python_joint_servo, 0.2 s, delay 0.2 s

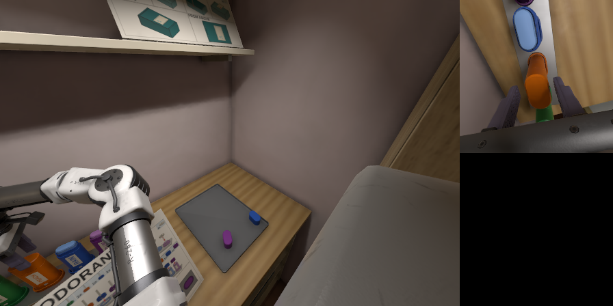R joints 14 106 -101 73 -72 84 152, 816 226 160, 1 0 -100, -100 10 -1, 50. Torso joints 689. Base. Head -42 31. Camera 236 -60 654, 64 -58 -51, -67 -74 0
arm.servo_j([0.253, 1.843, -1.769, 1.276, -1.258, 1.465, 2.648])
arm.gripper.move(0.050)
torso.move(0.689)
base.move(0.000, 0.000, 0.000)
head.move(-0.740, 0.534)

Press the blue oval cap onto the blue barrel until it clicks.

arm.servo_j([0.513, 1.860, -1.708, 1.436, -1.273, 1.473, 2.403])
